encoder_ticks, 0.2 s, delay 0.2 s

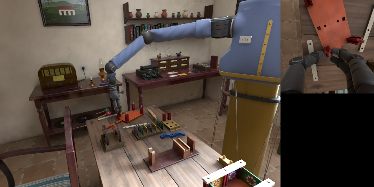R joints 80 75 -110 74 -61 12 24, 613 -801 78, -2 13 -99, 40 91 11, 21, tips 0 -22 177, 15 22 178, -15 21 178. Torso joints 919. Base. Camera 1353 223 676, -66 -67 -34, -70 71 -4
2953,2902,801,2888,1351,2190,2323,21,0,-22,177,15,22,178,-15,21,178,919,0,0,2048

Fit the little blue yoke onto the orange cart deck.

2987,2928,824,2935,1300,2169,2340,33,0,-28,177,15,27,177,-15,27,178,919,0,0,2048
